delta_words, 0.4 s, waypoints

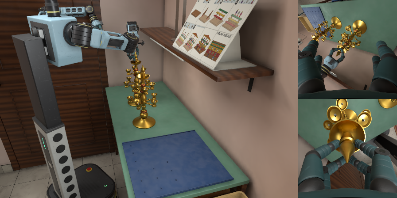R -118 423 1493, 0 100 0, -34 0 -94, 24, tips 19 -20 130, 19 20 131, -19 7 126, -19 -7 126. L -350 296 1598, 41 81 -43, -7 50 86, 112, tips 19 66 131, 19 -66 131, -19 -66 131, -19 66 131. Base. Camera 782, 0 45 89, 100 1 0

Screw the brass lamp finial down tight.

R right 11 away 11 cw 47 close 15t500515495i500479492m500495498r500505498 L right 0 B500500500
